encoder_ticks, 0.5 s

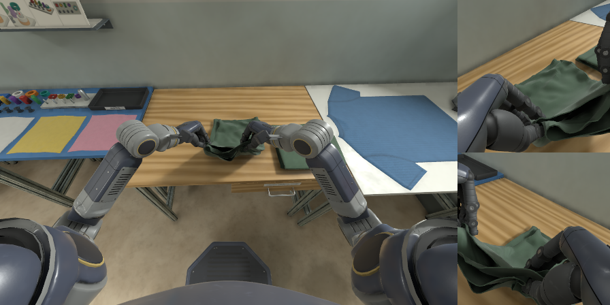R joints 48 38 -66 120 41 -78 35, 452 -56 324, 4 41 -91, 95 26 15, 1, tips 13 37 125, 23 51 125, 5 53 128, -13 47 122, -27 49 109. L joints 56 44 -73 119 45 -72 36, 460 80 318, 4 -41 -91, -96 23 -15, 0, tips 14 -41 124, 23 -54 127, 1 -49 127, -13 -47 122, -28 -49 110. Torso joints 575. Base. Head 0 54. Camera 106 0 766, 58 0 -81, 0 -100 0
2589,2483,1298,3419,2510,1165,2442,1,13,37,125,23,51,125,5,53,128,-13,47,122,-27,49,109,2688,2545,1216,3407,2565,1232,2458,0,14,-41,124,23,-54,127,1,-49,127,-13,-47,122,-28,-49,110,575,0,0,2048,2047,2667

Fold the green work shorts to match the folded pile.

2574,2502,1317,3416,2525,1146,2462,0,20,76,105,19,33,116,5,37,119,-13,47,122,-27,49,109,2673,2561,1233,3405,2574,1215,2476,0,20,-77,105,19,-31,116,5,-37,120,-13,-47,122,-28,-49,110,575,0,0,2048,2047,2667
